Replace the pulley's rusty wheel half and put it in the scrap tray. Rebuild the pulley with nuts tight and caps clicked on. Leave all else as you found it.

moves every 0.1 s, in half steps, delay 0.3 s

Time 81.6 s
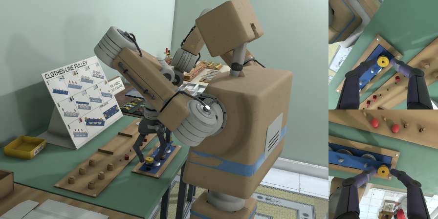C518 R516645602500600500523500597033t500475646i500524647e545539634 L499645552500600500405500468034t500526646i500475647e470548515

R503502499500610500500e499504502 L503502499499612502500
R501502498500612500500 L503502499499614502500
R501500498500612500500 L501502498500612500500
R502500501500612500500 L501502498500612500500e504490495
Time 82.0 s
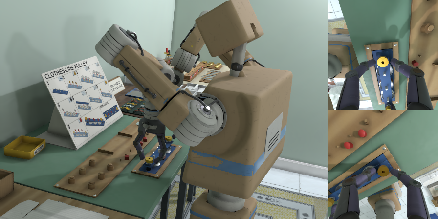C518 R516645602500600500587500549033t500475646i500525647e544541636 L499645552500600500412500548034t500526646i500475647e471547515

R502502501501610498500 L503502499500610500500
R503502499501610498500 L503500499500612500500
R501502498500612500500e498506504 L501500498500612500500e506490496
R501502498500612500500 L501502498500614500500
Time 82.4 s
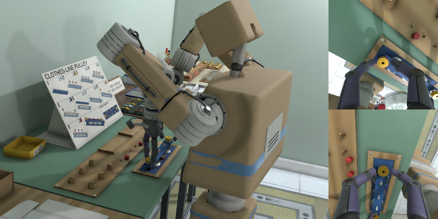C518 R516645603500600500595500469033t500475646i500525647e544543638 L499645552500600500477500597034t500526646i500475647e472546515

R503502499502610501500 L503502499500612500500
R503502499500612500500 L502502501500614500500e507490499
R503502499500610500500 L500502500500610500500
R501502498500612500500e498506504 L501502498500612500500
